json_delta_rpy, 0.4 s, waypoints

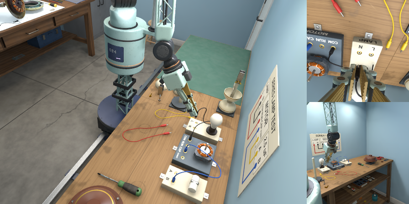R 475 647 142, 0 57 -82, -100 -2 -1, 11. Base. Camera 1270 711 840, -71 -25 -66, -40 91 10

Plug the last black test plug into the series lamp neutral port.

{"arm": {"position": {"x": -0.2, "y": 10.7, "z": -47.9}, "rotation": {"roll": 1.9, "pitch": 1.1, "yaw": -1.4}, "grip": 0.00}, "base": {"forward": -0.5, "left": 0.0, "turn_left": 0.0}}
